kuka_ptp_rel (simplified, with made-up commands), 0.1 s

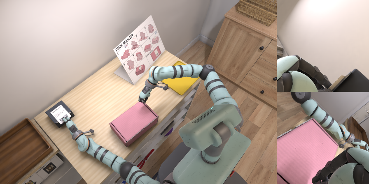R joints 72 57 -51 103 121 -78 -5, 492 -100 137, 0 0 -100, 12 99 0, 0, tips 12 35 104, 18 43 105, 3 42 105. L joints 49 3 34 56 -71 21 48, 763 291 75, 91 1 -42, -42 -1 -91, 0, tips 13 -37 103, 18 -47 105, 4 -48 105. Torso joints 212. Base. Camera 102 321 1131, 39 -37 -84, -71 -71 -2

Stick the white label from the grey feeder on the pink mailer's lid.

R: PTP_REL {A1 0.01, A2 0.12, A3 0.04, A4 0.22, A5 -0.01, A6 0.03, A7 0.12}
L: PTP_REL {A1 -1.34, A2 0.42, A3 -2.31, A4 2.45, A5 -0.82, A6 -1.88, A7 3.86}
